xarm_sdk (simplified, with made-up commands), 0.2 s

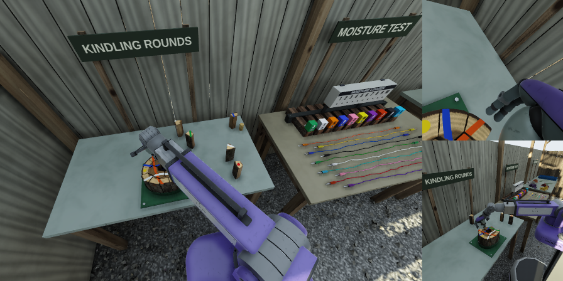R 584 341 166, -8 -8 -99, 90 42 -11, 45, tips 14 16 123, 24 76 123, 6 76 123, -8 32 78, -18 32 70. Base. Head -12 50. Camera 31 156 874, 63 -14 -77, -21 -98 0
arm.set_servo_cartesian([583.6, 341.4, 165.9, -173.7, 2.2, 115.4])
arm.set_gripper_position(413)
arm.move_thumb(14.2, 16.0, 122.5)
arm.move_index(23.9, 76.3, 123.3)
arm.move_middle(6.2, 76.2, 123.2)
arm.move_ring(-8.5, 31.5, 78.2)
arm.move_little(-18.4, 32.0, 70.1)
base.move(0.0, 0.0, 0.0)
head.move(-12.1, 50.0)

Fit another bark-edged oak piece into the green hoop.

arm.set_servo_cartesian([583.9, 341.4, 169.0, -173.7, 2.2, 115.4])
arm.set_gripper_position(392)
arm.move_thumb(15.3, 18.5, 122.5)
arm.move_index(23.9, 76.1, 123.3)
arm.move_middle(6.3, 76.6, 123.2)
arm.move_ring(-8.5, 31.5, 78.1)
arm.move_little(-18.3, 32.1, 70.4)
base.move(0.2, 0.1, 0.0)
